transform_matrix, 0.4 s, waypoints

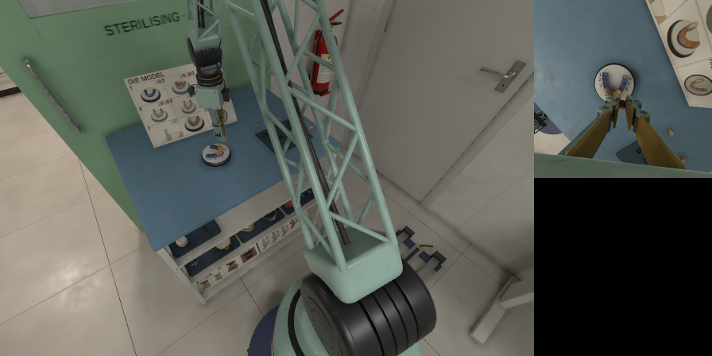R 797 -138 106, 1 -1 -100, 74 -68 1, 14. Base. Camera 42 165 761, 52 -37 -77, -58 -81 0
matrix: 0.677 0.736 0.007 0.797 0.736 -0.677 -0.010 -0.138 -0.002 0.012 -1.000 0.106; gripper: 0.014
base: 0.000 0.000 0.000

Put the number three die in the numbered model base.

matrix: 0.425 0.905 0.002 0.781 0.905 -0.425 0.001 -0.076 0.001 0.001 -1.000 0.097; gripper: 0.008
